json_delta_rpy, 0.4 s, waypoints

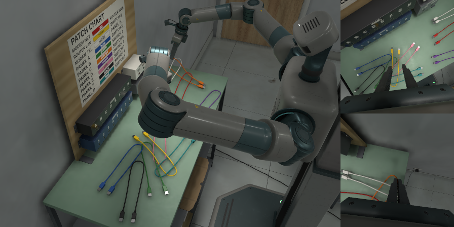R 712 -496 82, 26 2 -97, 5 -100 0, 3. L 584 103 218, 13 -5 -99, -38 -93 0, 36. Base. Camera 211 977 1054, 24 -70 -67, -94 -34 2

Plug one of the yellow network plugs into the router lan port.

{"right": {"position": {"x": -24.4, "y": -63.4, "z": 59.1}, "rotation": {"roll": -0.4, "pitch": 1.5, "yaw": -8.3}, "grip": 0.00}, "left": {"position": {"x": 0.6, "y": 0.2, "z": -0.5}}, "base": {"forward": -0.5, "left": -0.4, "turn_left": 0.0}}
